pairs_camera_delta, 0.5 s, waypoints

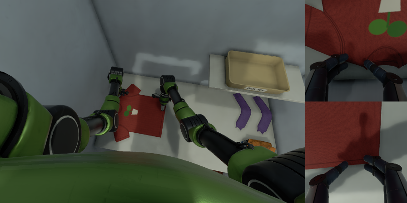R 77 23 991, 1 36 93, 18 -92 36, 35, tips 0 -27 145, 12 25 146, -12 25 146. L -242 -32 1015, 1 37 93, -33 88 -34, 35, tips 0 26 146, 12 -26 146, -12 -26 146. Base. Camera 967, 0 -39 -92

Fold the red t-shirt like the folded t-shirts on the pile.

R: position x=+3 y=+9 z=+28 rotation rx=-1.2 ry=-0.5 rz=+0.1 grip=-1 thumb thumb_x=+0 thumb_y=+0 thumb_z=+0 index index_x=+0 index_y=+0 index_z=+0 middle middle_x=+0 middle_y=+0 middle_z=+0 | L: position x=-2 y=+8 z=+29 rotation rx=-0.7 ry=-3.3 rz=-8.0 grip=+1 thumb thumb_x=+0 thumb_y=+0 thumb_z=+0 index index_x=+0 index_y=+0 index_z=+0 middle middle_x=+0 middle_y=-1 middle_z=+0 | base forward=+0 left=+0 turn_left=+0.0
